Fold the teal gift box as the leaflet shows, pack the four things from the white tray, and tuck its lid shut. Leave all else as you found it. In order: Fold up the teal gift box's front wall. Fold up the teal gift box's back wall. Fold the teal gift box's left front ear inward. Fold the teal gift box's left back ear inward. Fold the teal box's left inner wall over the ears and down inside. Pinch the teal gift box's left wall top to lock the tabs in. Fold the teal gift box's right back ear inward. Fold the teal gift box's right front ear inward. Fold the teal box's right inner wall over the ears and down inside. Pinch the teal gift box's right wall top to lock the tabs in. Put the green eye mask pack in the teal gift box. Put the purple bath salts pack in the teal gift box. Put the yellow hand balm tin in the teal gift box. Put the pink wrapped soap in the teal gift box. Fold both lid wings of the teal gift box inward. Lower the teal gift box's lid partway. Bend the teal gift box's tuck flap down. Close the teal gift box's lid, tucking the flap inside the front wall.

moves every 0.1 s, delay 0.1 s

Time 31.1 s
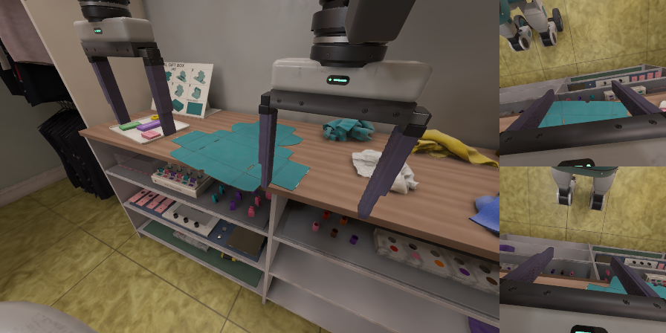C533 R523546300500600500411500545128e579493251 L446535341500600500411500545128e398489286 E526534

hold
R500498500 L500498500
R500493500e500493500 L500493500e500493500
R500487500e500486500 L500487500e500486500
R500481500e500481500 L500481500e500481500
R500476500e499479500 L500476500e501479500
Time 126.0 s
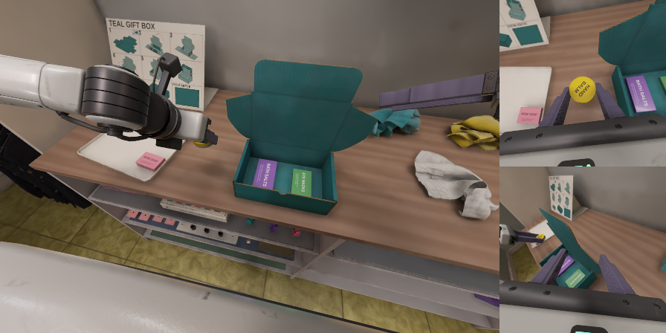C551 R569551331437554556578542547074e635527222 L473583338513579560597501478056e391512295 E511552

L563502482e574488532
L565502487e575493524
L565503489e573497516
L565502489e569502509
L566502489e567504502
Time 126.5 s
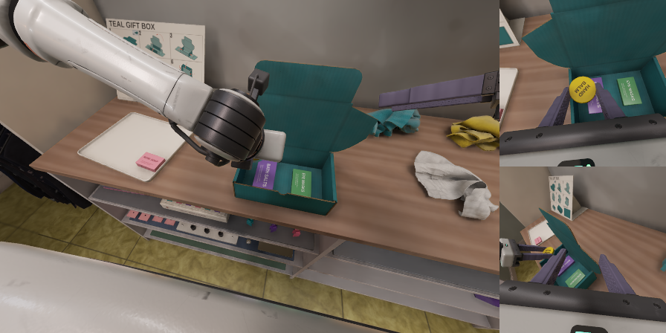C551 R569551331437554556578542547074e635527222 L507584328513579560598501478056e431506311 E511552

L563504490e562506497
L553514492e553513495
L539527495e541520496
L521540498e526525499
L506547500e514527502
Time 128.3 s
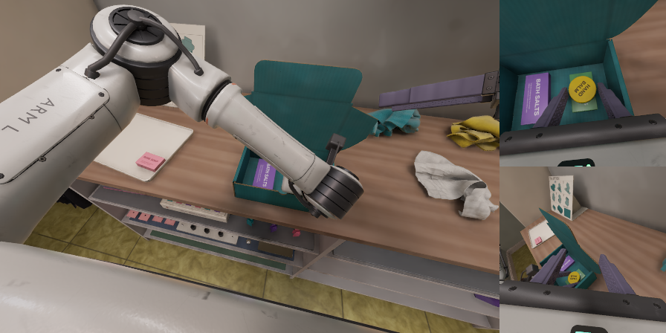C551 R569551331437554556578542547074e635527222 L539609323514579560597500478067e468523310 E511552

hold
hold
L500475500
L498450500500499500500
L489445501500497500500e482467498
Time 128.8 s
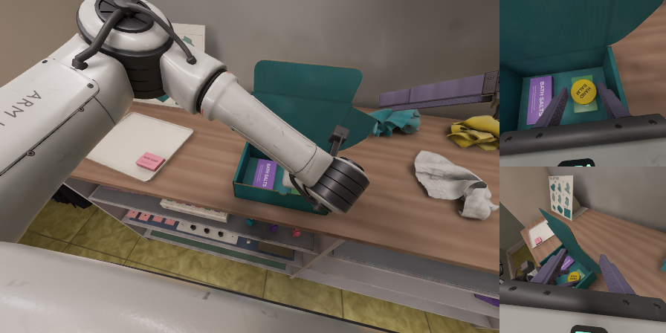C551 R569551331437554556578542547074e635527222 L539601323514579560597500478067e467520310 E511552

L477453503499495500500e475470499
L459471507498490499500e463480503
L443489510497486499500e456491505
L436498511496485499500e450496504
L435499511496484499500e448497501
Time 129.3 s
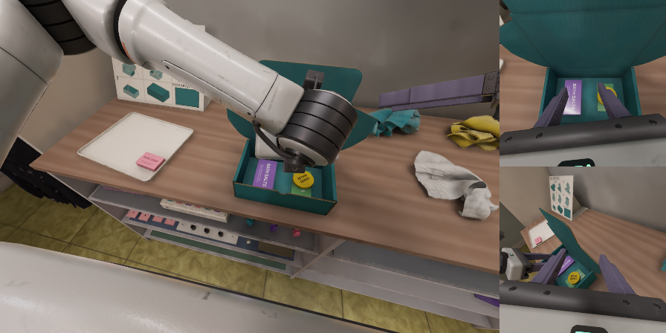C551 R569551331437554556578542547074e635527222 L518584327506581559600497494067e450507311 E511552

L435499510497484499500e447499498
L434500510497483499500e446501494
L434502510496482499500e447504490
L435504511496480498500e449506487
L435507511495477498500e453509485
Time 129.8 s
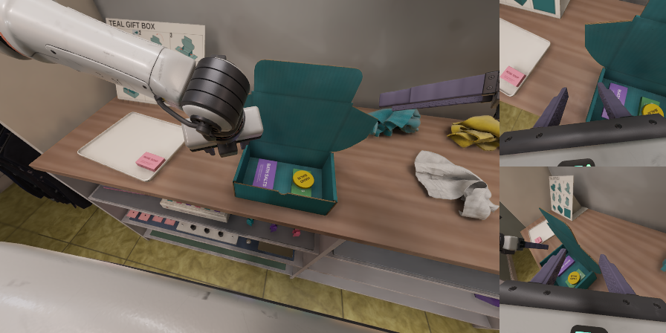C551 R569550331437554556578542547074e635527222 L483584333491585552597494526067e420507309 E511552

L436510511494474498500e457512484
L437512511494473498500e460513482
L437514510494472498500
L437513510494472498500
L438513510494472497500
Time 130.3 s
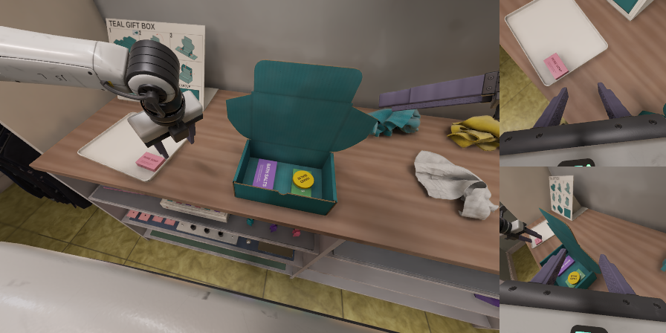C551 R569551331437554556578542547074e635527222 L447590339474591533572495569067e395514299 E511552

L439513511494472497500
L443513509495473498500e483509485
L465508505497484499500
L489501502500495500500
hold
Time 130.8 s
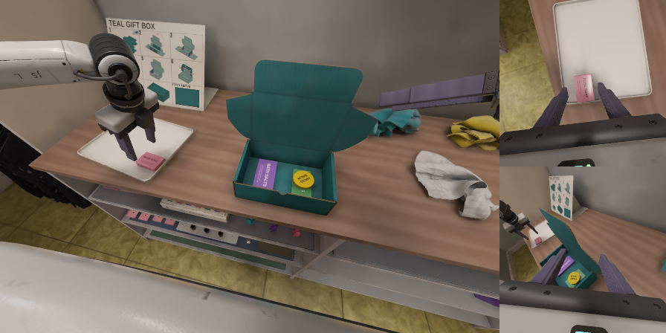C551 R569550331437554556578542547074e635527222 L421596343469594512537500593067e383521290 E511552

hold
hold
hold
L500520501500501500497
L499538501
L499539501
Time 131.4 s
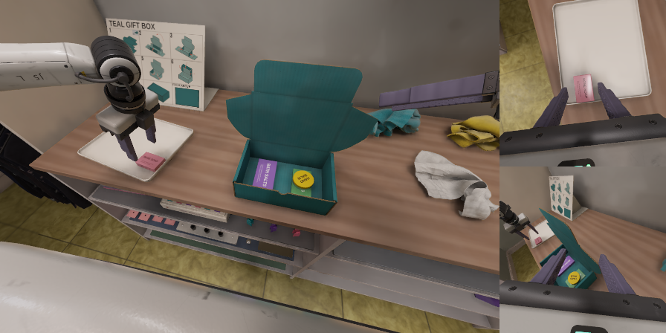C551 R569550331437554556578542547074e635527222 L421599343468594513538500593067e383522291 E511552

L500529501500500500500
L500516500
hold
hold
L500499500500500500497
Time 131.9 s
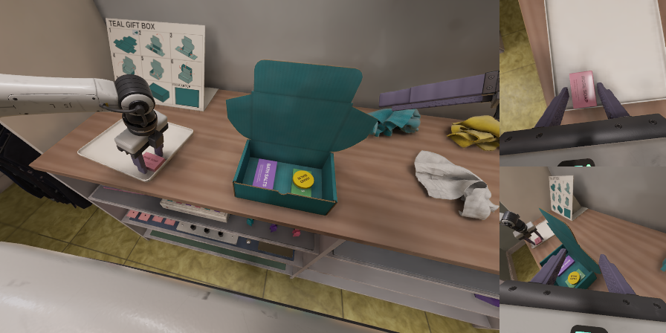C551 R569551331437554556578542547074e635527222 L421612343468594513538500593064e385526293 E511552

hold
hold
hold
L501500500500500500497
hold
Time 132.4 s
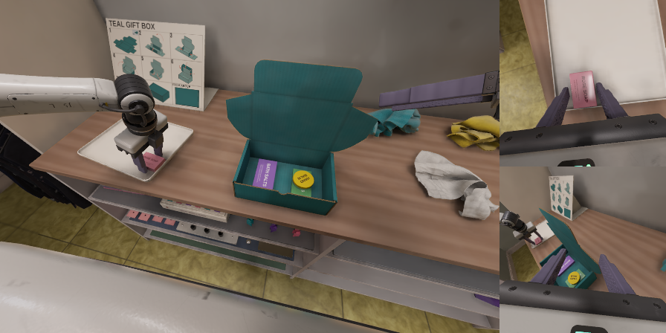C551 R569551331437554556578542547074e635527222 L421612343468594513538500593058e385526293 E511552

L500500500500500500497
hold
L500500500500500500497
hold
L500500500500500500497
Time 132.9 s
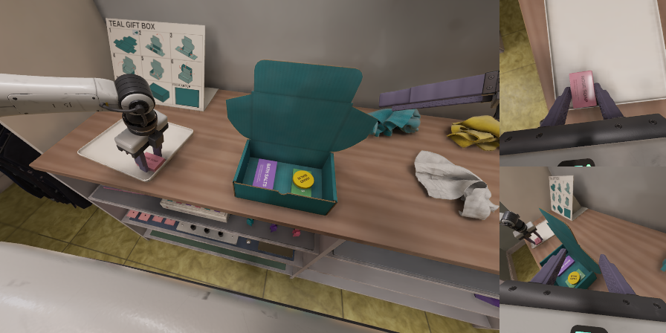C551 R569551331437554556578542547074e635527222 L421612343468594513538500593052e385526293 E511552

hold
L500500500500500500497
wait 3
L500475500
L501449500500501500500e496481492
L506439499500504500500
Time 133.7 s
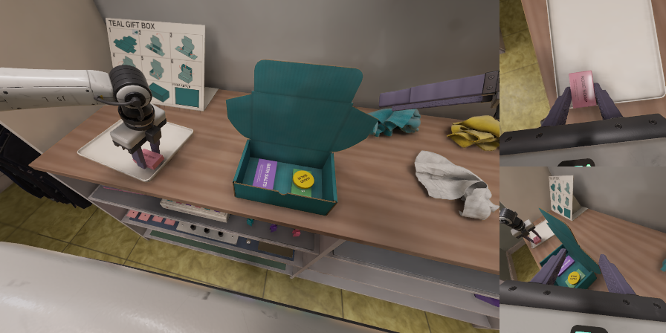C551 R569551331437554556578542547074e635527222 L421604343468594513538500592050e384525292 E511552

L515444498500508500500
L531459495500517500500
L547474492500526500500
L555488491499531501500e518486514
L557498491500532500500e522488516
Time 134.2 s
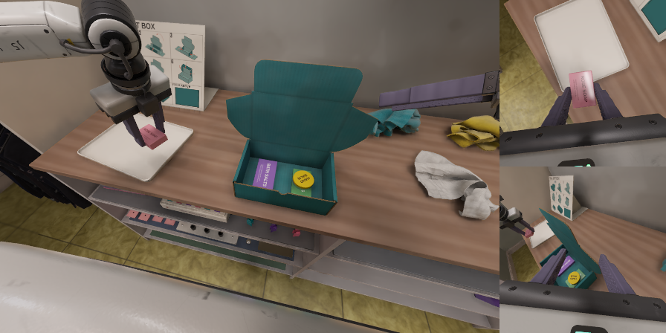C551 R569550331437554556578542547074e635527222 L437581341474594523565500576050e386515292 E511552

L557503490500532500500e522492516
L558503489500532500500e525494517
L561503490499531499500e528495518
L562503490499531499500e532496518
L564503490500528499500e538497519
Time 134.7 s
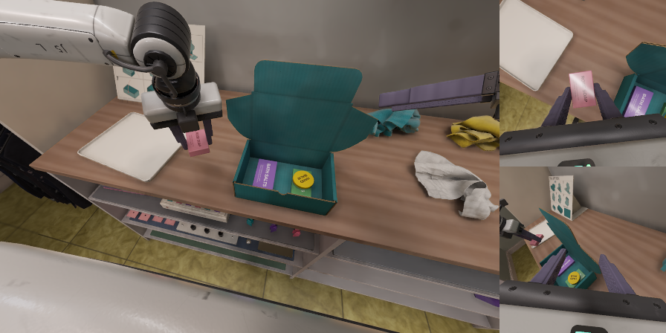C551 R569551331437554556578542547074e635527222 L470583335491594533597501525050e400511301 E511552

L565503491500525499500e543496518
L566503493500521499500
L563505494500517499500
L553516495500513499500
L539529497500509499500
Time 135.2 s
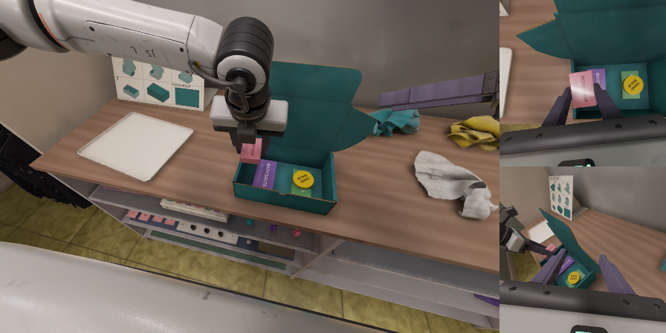C551 R569551331437554556578542547074e635527222 L505586330505594534599501484050e425509311 E511552

L520541499500505499500
L505546501
L499539501e504518504
L499527500500499500511
L499514500
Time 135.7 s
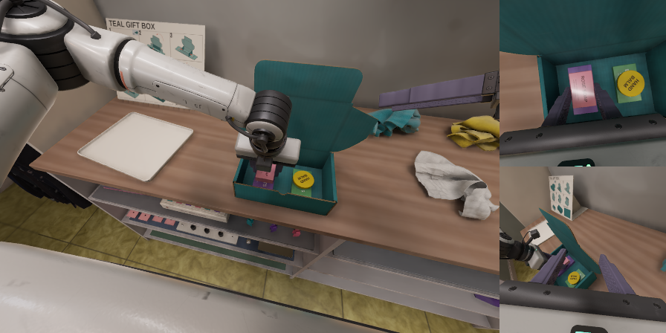C551 R569551331437554556578542547074e635527222 L512606329507594533597500477050e436520315 E511552

hold
hold
hold
hold
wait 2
L500473499
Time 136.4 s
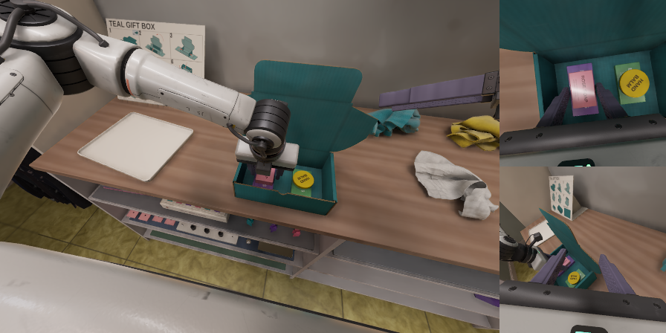C551 R569551331437554556578542547074e635527222 L512608329507594533598500478061e437522315 E511552

L499448498500501499519
L494442498501507497500
L487450499502514494500
L480468502503521490500e439496484
L476484503503527488500
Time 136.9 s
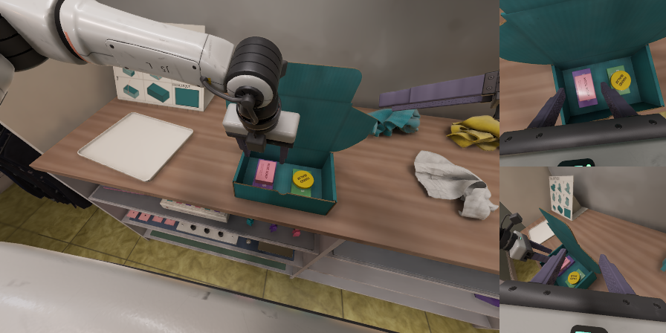C551 R569551331437554556578542547074e634527222 L509586329515593533594496467080e425512312 E511552

L474492502503530487500
L473494501504530486500
L474494500504529487500
L474493500504528488500
L475493501504527488500
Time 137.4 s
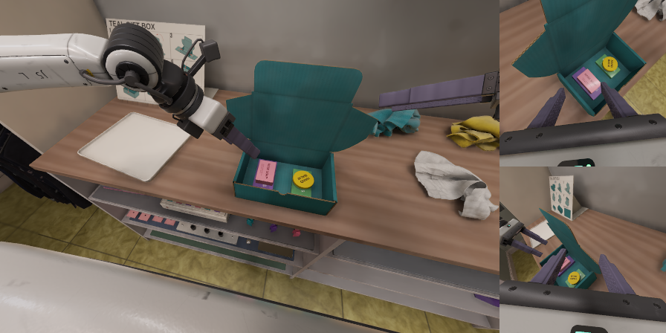C551 R569551331437554556578542547074e635527222 L496580329553582521561480423080e388524295 E511552

L474494500504527488500e477528476
L472492500504528487500
L470490501503529486494
L479478510502518485500
L494465521497501487500
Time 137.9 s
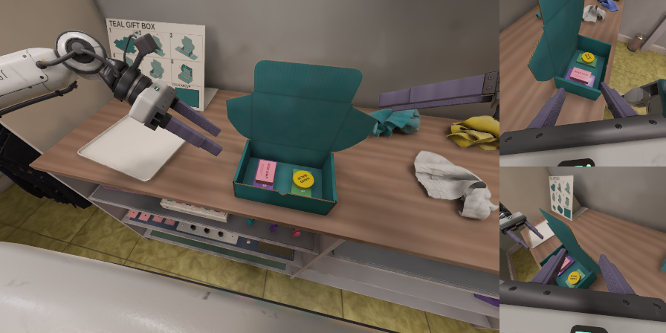C551 R569551331437554556578542547074e635527222 L480575330575566492510477403080e376536283 E511552

L507461528493485492500
L517465530491474496500
L521468530490470499500
L522469529490469500500
L516477521493476500500
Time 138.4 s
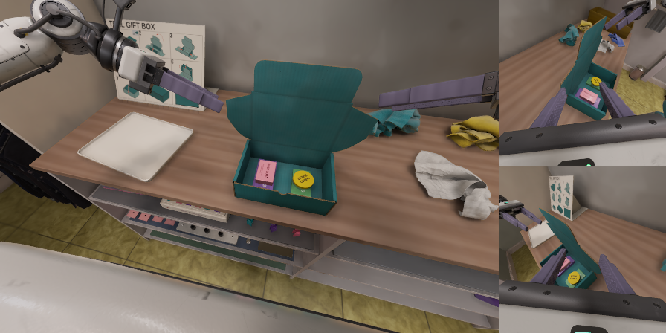C551 R569551331437554556578542547074e635527222 L484557345583555508532463413074e378533285 E511552

L507489509497489499500
hold
hold
hold
hold
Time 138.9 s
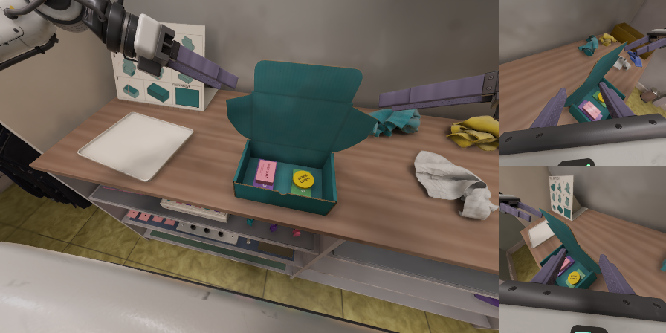C551 R569551331437554556578542547074e635527222 L488550350580555522550458424074e379530287 E511552

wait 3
R487512513499500499500 L517512505
R475522524498501500500 L533523510499499500500
R476523523494505504500 L531524510494495499500e516500518
R486516513491510507500 L518516505489490497500e510497510
R493509503488513509500 L507508500485487496500e502495502
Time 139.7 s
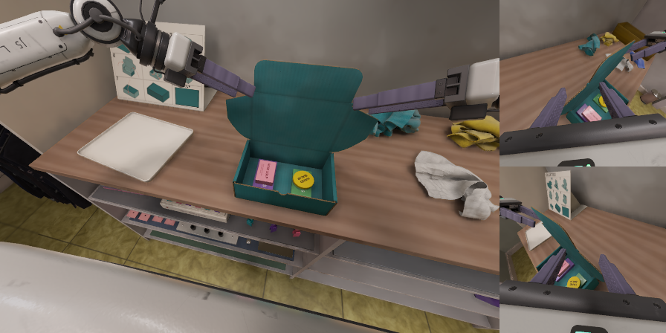C552 R562558338438556555578546542074e633526231 L498558353580556522552454427074e385530293 E511552

R498505499486515511500 L500506498483485497500
R500504498485516511500 L499505498482484497500
R500506497484515511500 L499506497481485497500
R499506496483514511500 L499506496479486497500
R498506496482513512500 L500505496478487497500
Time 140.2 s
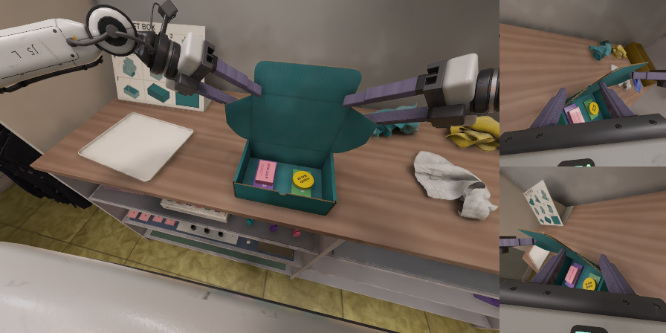C551 R560561338442558557574567507074e633524233 L500561353577558526563433461074e385528294 E511552

R497504497481510513500 L501504496477491496500
R497503498481506515500 L502503496477494495500
R496504497482502517500 L503504495477498493500
R494503498484499519500 L505503495477501490500
R493502498487497521500 L506502495479504487500
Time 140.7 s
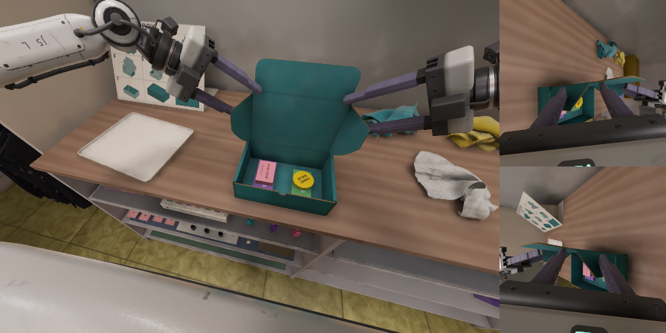C551 R558563336434560545553580472074e631524236 L500563350579560511560420502074e388529296 E511552

R492501498491495522500 L506501495483505484500
R491499497499495523500 L507499493489504480500
R491497496505497522500 L506497493495502478500
R495497498505500513500 L503497496498501485500
hold
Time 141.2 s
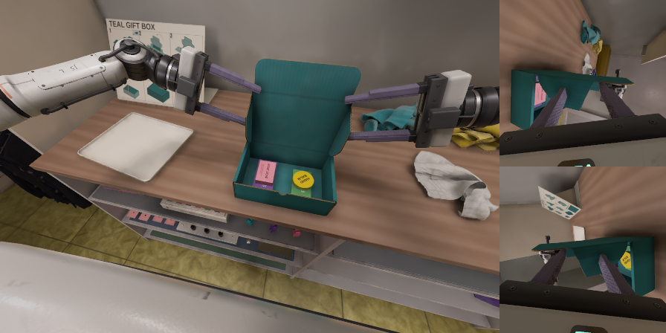C551 R554563335412532534521592466075e631535239 L503563347594533492534408521074e389542297 E511552

R499499500500500501500
hold
hold
R503498500501500511525 L497498500497499490526
R507497500501501521500e500519496 L494497502492498481500
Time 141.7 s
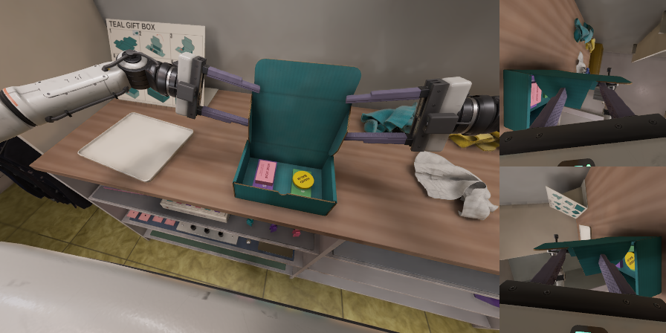C551 R554563335410527534516593468075e631539238 L503563346596526491528407522074e389546296 E511552

R510500503499502523500e498521500 L492499506489497480500
R510501505495502521500 L493501508486497483500
R506508508486501514500 L498507510482499492500
R502514511480498506500 L504514511480502503500
R495519509485494494500 L509519507489506513500
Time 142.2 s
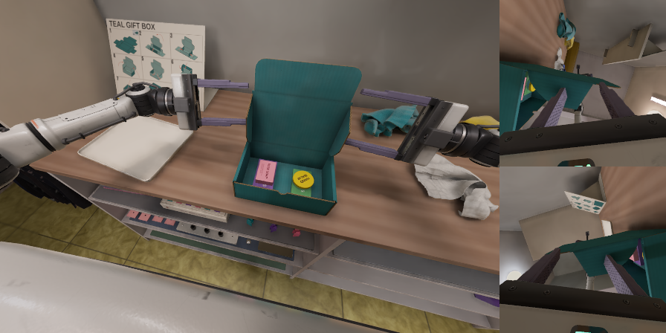C551 R559564337406500535483588455100e629545242 L500564350600499491503412548084e392555296 E511552

R490522506492490483500 L511522501500510519500e520480522
R488523503498489479500 L511523497507511520500e521479521
R490524501503490479500 L509523496511510518500e517483515
R493523495511495484500 L505522492517505509500e500492502
R495519490520500490500 L501520490522500500500e483504488
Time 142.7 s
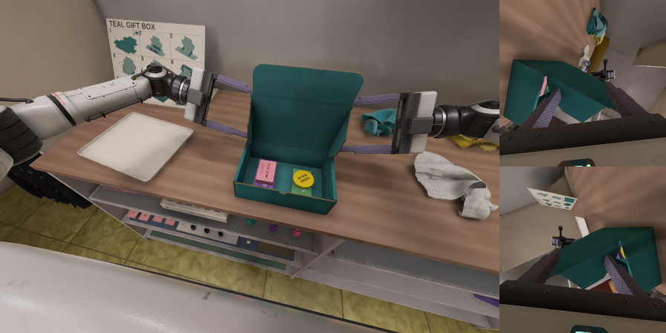C551 R555574339406527519513584447100e625540253 L505574350593528476535416542100e400547304 E511552

R496515488524501493500 L498515488525499496500
R497510488525501494500 L497510487525499495500
R497506488525501495500 L497506487524499494500
R498504487524501494500 L496505487524500495500
R499503487524500494500 L495504487524500495500
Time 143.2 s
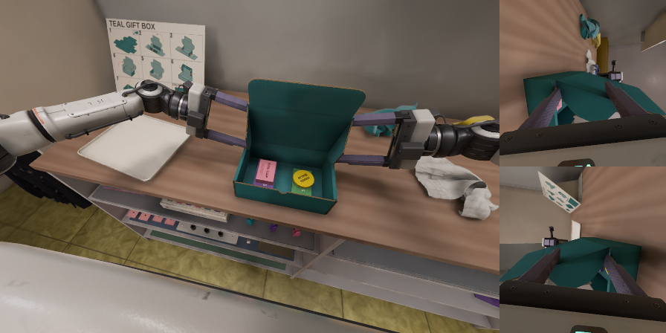C551 R552580333410530533527595486099e630543240 L504580344595530491530405502099e390550296 E511552

R501502487524499494500e506503477 L494503487524500495500
R502503486523499494500 L493504488524501496500
R504504487522499494500 L492505489523502497500
R504505492513499496500 L493505493515501498500
R505504497504500498500
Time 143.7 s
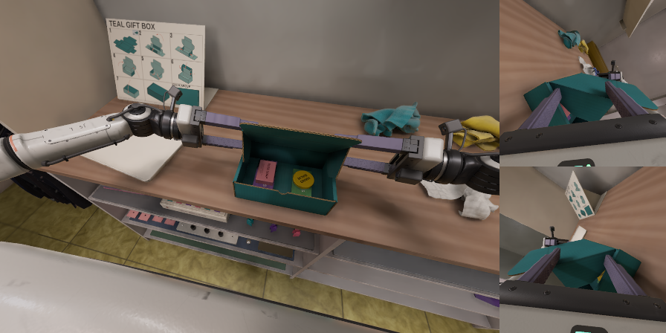C551 R551580326413521544536589529099e633546228 L502580337598521501520411459099e382555286 E511552

L495504501
hold
hold
hold
hold
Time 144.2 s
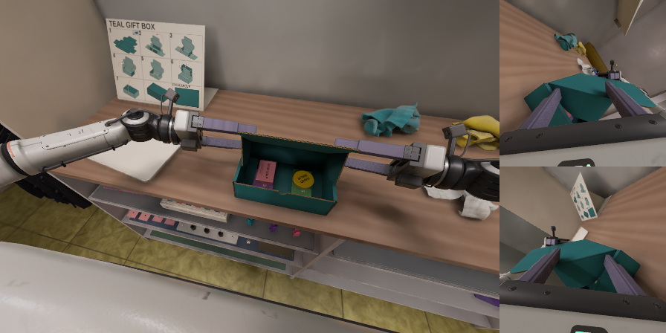C551 R551580325412519544536587534099e633547227 L502580336598519502518413455100e381556285 E511552

L496500501
L492495501499500502460
L476488500494500502460
L464483496488501501460
L471482490479501500500
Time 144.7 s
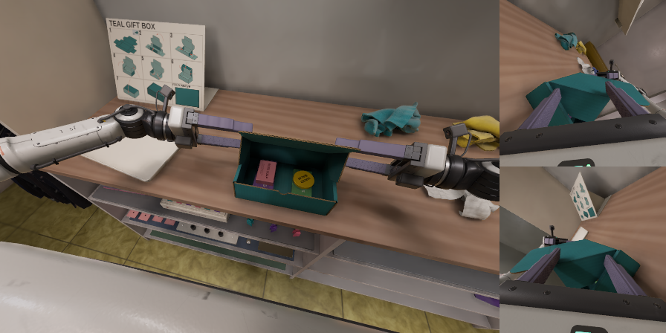C551 R552580325412519544536587533099e633547226 L497578336598521501519411458100e379553283 E511552

L485482486470502499460
L495483483466502498470
L498484483466502498500
L499484483466502499500
L498483483466502499500
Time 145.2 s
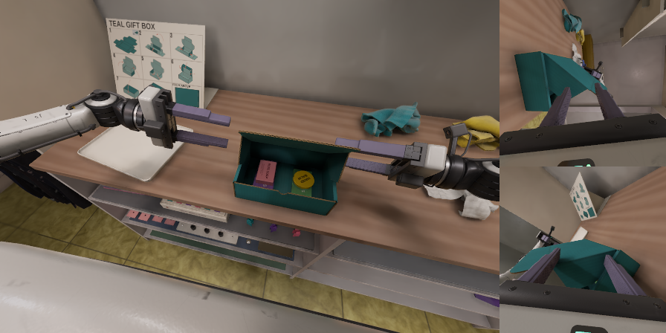C551 R552580325412520544536587533099e633546226 L488568329598516488517402508043e375547279 E511552

L498483483466502498500
L500483484467502498500
L507484483470502499500
L514487484474502499500e501496503
L511493491484501499500e502497504
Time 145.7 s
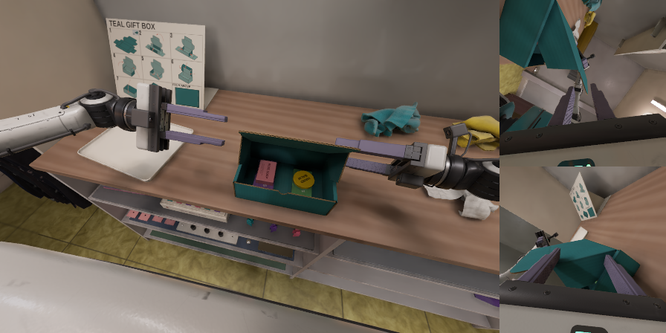C551 R552580325412520544536587533099e634546226 L489559319598504479517425564036e374546278 E511552

Le501501501
L500500499
L500500500
L504500500
L520500496500501500500
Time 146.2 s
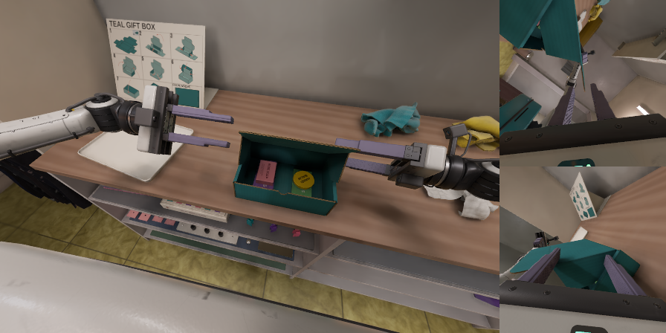C551 R552580325412520544536587533099e633547227 L491557317597500478517435574036e374546278 E511552

L535500492499501501464
L527500495
hold
hold
hold
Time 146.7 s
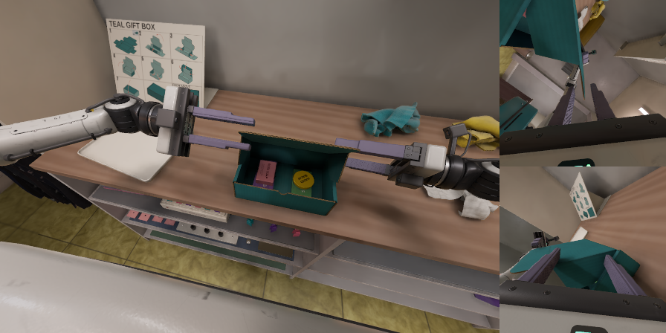C551 R552580325412520544536587533099e633546226 L502557315597500477518435574036e378548283 E511552

L500500500
hold
hold
L500502499502500499500
L499506496513500496500
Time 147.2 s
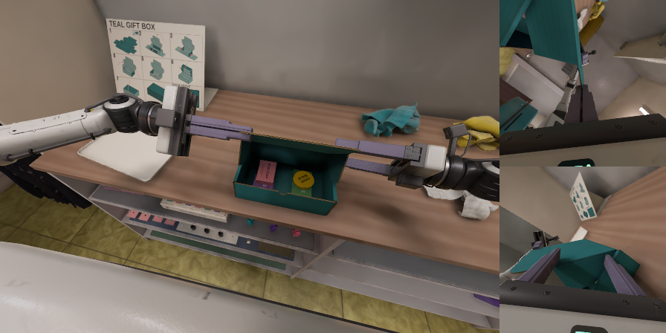C551 R552580325412520544536587533099e633547226 L501557315597500477518435574002e378548283 E511552

L499511493526500494500
L499513493532500492500
L499514494533500492500
L499515496534500492500
L500516498535500492500e501508498
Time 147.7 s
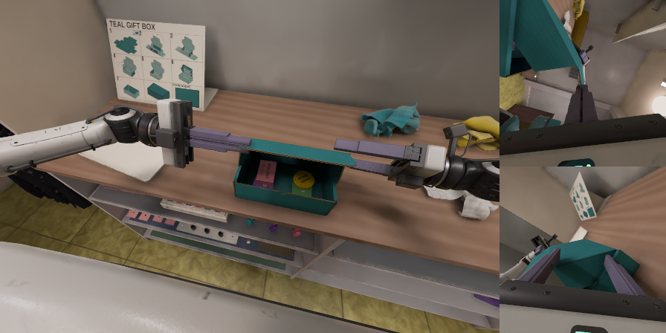C551 R552581325413520544537587533099e633547227 L501562311597500477509408538002e377551281 E511552

L500516500535500492500
L501515502534500492500
L501515504534500492500
L501514505534500492500
L502514507534500492500
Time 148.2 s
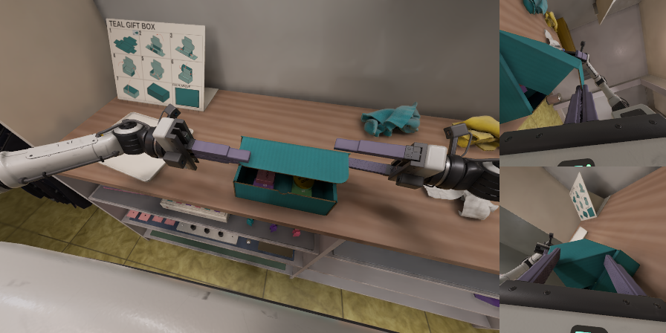C551 R552580325413520544537587533099e633546226 L500570311597500477495403476002e378557279 E511552

L502513508534500492500
L503511509534500492500
L502509509530500493500
L501502502508500498500
L499494495484500503500
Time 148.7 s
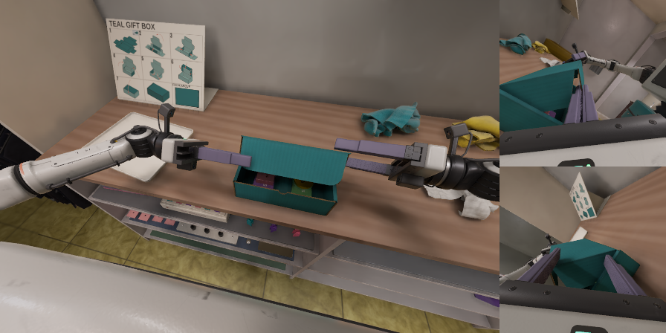C551 R552580325413520544537587533099e633546226 L501577315597500477482436425002e382565280 E511552

L498490492473500506500e492485499
L498489492472500506500
L499488494472500506500
L499488495471500506500
L499488496471500506500
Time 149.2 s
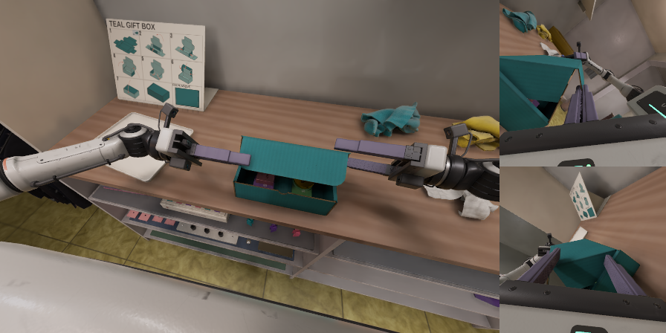C551 R552580325413520544537587533099e634546226 L501572312597501477491409460002e379559279 E511552

L499489496474500506522
L500493498484500503500
L500497499494500501500
hold
hold
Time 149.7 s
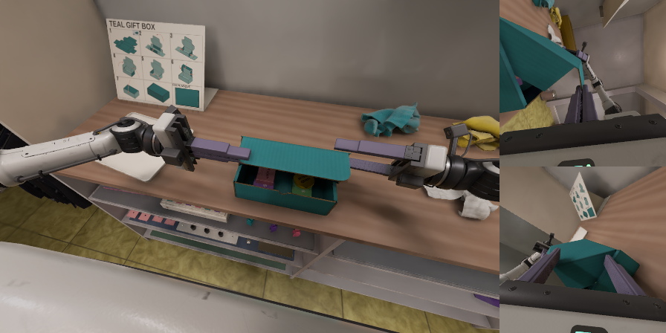C551 R552580325413520544537587533099e633546226 L500568310597501477500400495006e377555279 E511552

hold
L497500501500500500536
L480496505498500500500
L465489508496500501500
L473472503
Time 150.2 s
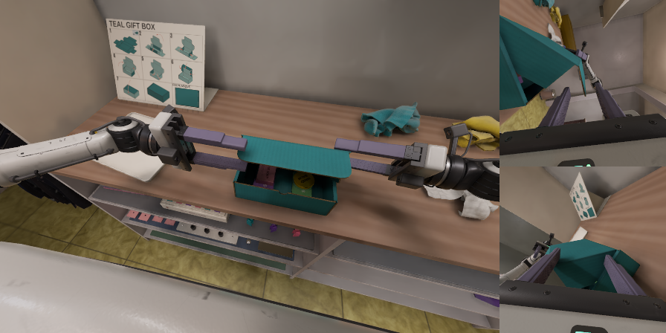C551 R552580325413520544537587533099e633546226 L497567311597500477499400497060e376553278 E511552

L491459497503502501514
L510466495514507502500
L522482497524511504500
L527494500528513505500e525503537
L527501501529513505500e527498537
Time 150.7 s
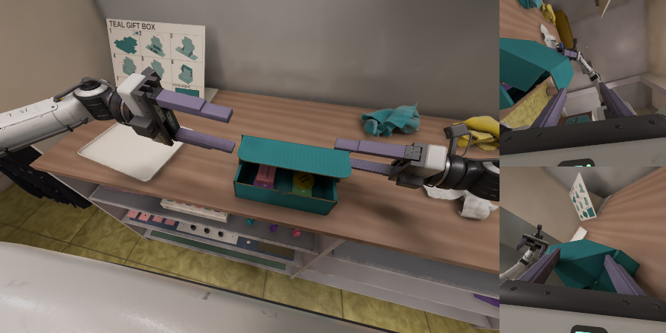C551 R552580325413520544537587533099e634546226 L494552310595509469503402479074e376548280 E511552

L527504502529513505500
L527505503529513505500
L528504503529513504500
L527505504529513504500
L527505505529512505500
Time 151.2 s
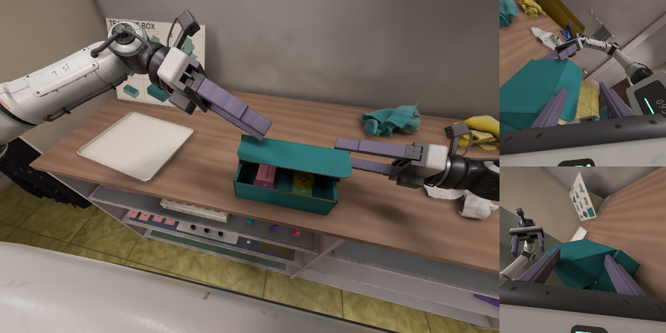C551 R552580325413520544537587533099e634546226 L509553311583538459498429430074e392546299 E511552

L527504505529512505500
L528504505529512505500
L530506504528512504500
L535511499525509503500
L538514496520505501500
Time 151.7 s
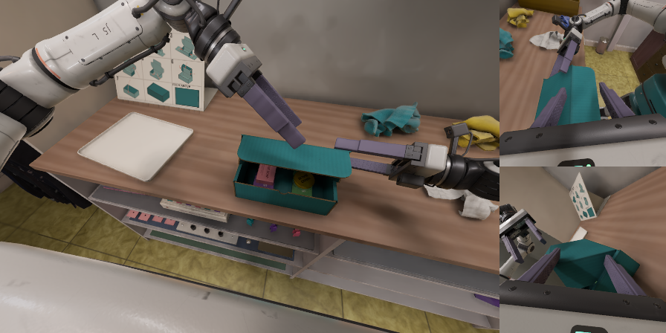C551 R552580325413520544537587533099e633546226 L526556314568567471480479404074e415535312 E511552

L525509496511502500500
L509503498
hold
hold
hold
